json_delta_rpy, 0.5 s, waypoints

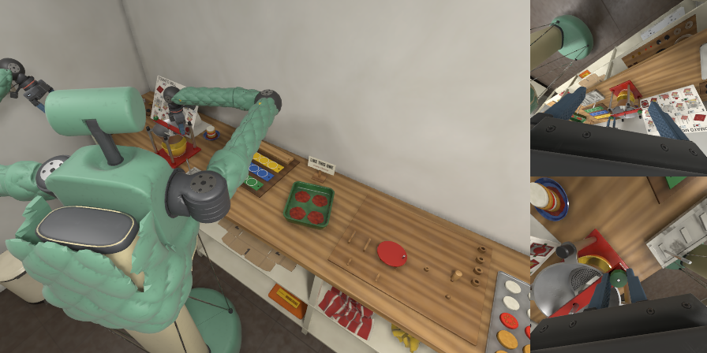R 706 150 218, 0 0 -100, -80 -60 0, 28. L 519 640 423, 12 -41 -90, 96 28 0, 110. Base. Camera -454 -516 1098, 70 13 -70, 17 -99 -1

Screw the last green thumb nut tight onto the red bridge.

{"right": {"position": {"x": -0.3, "y": 0.1, "z": 1.4}, "rotation": {"roll": -0.3, "pitch": 0.4, "yaw": -20.7}, "grip": 0.34}, "left": {"position": {"x": 0.1, "y": 0.1, "z": 0.0}}}
